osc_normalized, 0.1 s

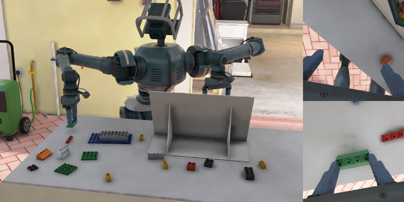R 175 -509 63, 0 -1 -100, 87 -50 0, 56. L 388 138 140, -1 -1 -100, 0 -100 1, 110. Base. Camera 1867 -756 737, -88 34 -33, 36 93 1

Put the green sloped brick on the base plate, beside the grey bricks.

[0.107, 0.076, 0.030, 0.003, 0.004, 0.024, 0.15, 0.000, 0.000, 0.000, 0.000, 0.000, 0.000, -1.00, 0.000, 0.000, 0.000]
